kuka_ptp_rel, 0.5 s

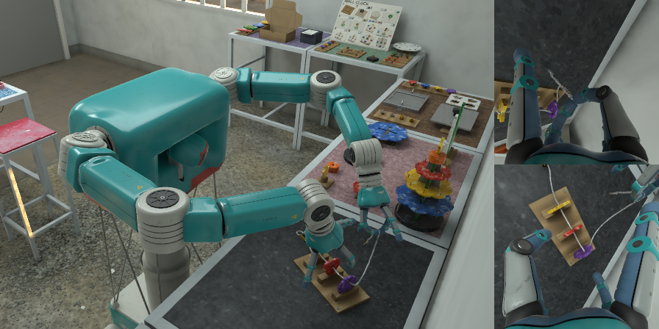R joints 91 36 -76 72 101 -64 63, 586 -39 128, 14 40 -91, 98 -19 7, 89, tips 0 -54 124, 96 0 108, 0 48 123, -96 0 109. L joints 91 45 -88 77 -91 45 108, 652 130 101, 44 -32 -84, 58 82 -1, 0, tips 0 3 113, 83 0 119, 0 -5 113, -75 0 122. Torso joints 342. Base. Camera 796 -757 817, -45 72 -53, 84 55 3

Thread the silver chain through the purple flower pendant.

R: PTP_REL {A1 0.46, A2 -2.96, A3 0.86, A4 0.96, A5 0.28, A6 -4.89, A7 -15.83}
R: GRIP(52.3)
R: SET_thumb({thumb_x 0.0, thumb_y 13.3, thumb_z -3.6})
R: SET_middle({middle_x 0.0, middle_y -18.8, middle_z -11.3})
L: PTP_REL {A1 3.68, A2 -0.07, A3 -3.38, A4 6.27, A5 3.34, A6 14.64, A7 10.29}
